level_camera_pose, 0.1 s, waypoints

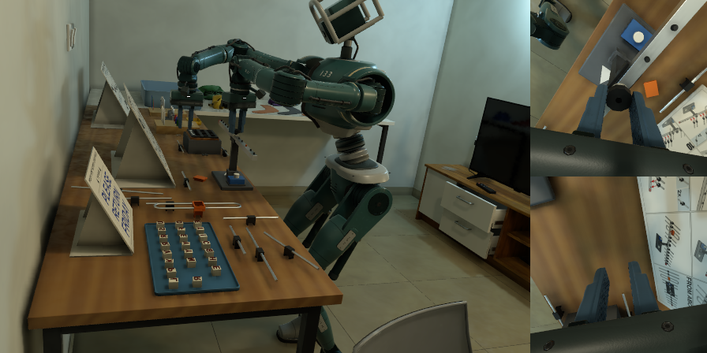R -249 355 1657, -1 100 1, -96 0 -29, 23. L -60 323 1531, 0 100 1, -76 1 -65, 26. Base. Camera 509, 3 30 95, 99 -11 0
R438589664499600501404500471023 L485581633500600501424501435026 B500500500

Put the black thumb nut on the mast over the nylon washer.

R438589664499600500404499471023 L485581633500600501424501434036
